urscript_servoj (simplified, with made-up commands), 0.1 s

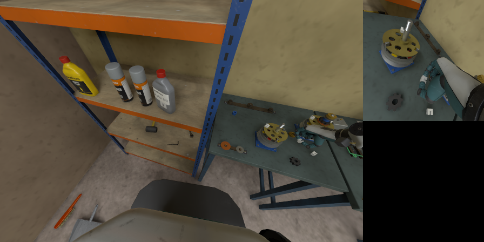R joints 9 65 87 85 -64 -26, 448 -520 66, -4 9 -100, 93 36 -1, 6, tips 18 31 107, 18 61 108, 7 43 65, -10 41 58, -21 40 53. Torso joints 360. Base. Head 9 51. Camera 79 5 604, 60 10 -79, 15 -99 -1
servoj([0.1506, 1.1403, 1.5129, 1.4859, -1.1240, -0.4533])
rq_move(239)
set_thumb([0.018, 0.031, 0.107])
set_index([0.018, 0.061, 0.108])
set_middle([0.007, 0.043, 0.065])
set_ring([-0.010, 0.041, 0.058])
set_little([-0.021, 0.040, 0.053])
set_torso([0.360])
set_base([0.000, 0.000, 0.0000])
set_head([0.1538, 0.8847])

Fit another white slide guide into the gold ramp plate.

servoj([0.2455, 1.1013, 1.6403, 1.4015, -1.2370, -0.2998])
rq_move(255)
set_thumb([0.018, 0.037, 0.104])
set_index([0.019, 0.053, 0.105])
set_middle([0.007, 0.044, 0.063])
set_ring([-0.011, 0.042, 0.056])
set_little([-0.021, 0.041, 0.051])
